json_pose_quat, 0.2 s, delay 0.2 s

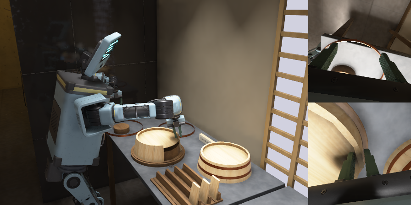R 546 -185 119, 15 -7 -99, 90 -40 17, 21. L 371 500 131, 0 -2 -100, 100 2 0, 88. Base. Camera -301 -1572 884, 42 85 -32, 89 -45 -1
{"right": {"position": [0.546, -0.185, 0.119], "rotation": [0.073, 0.835, 0.544, 0.044], "gripper": 0.021}, "left": {"position": [0.371, 0.500, 0.131], "rotation": [0.005, 0.700, 0.714, -0.007], "gripper": 0.088}, "base": [0.000, 0.000, 0.000]}

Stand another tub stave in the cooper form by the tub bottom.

{"right": {"position": [0.542, -0.186, 0.139], "rotation": [0.072, 0.838, 0.539, 0.044]}, "left": {"position": [0.372, 0.500, 0.131]}}
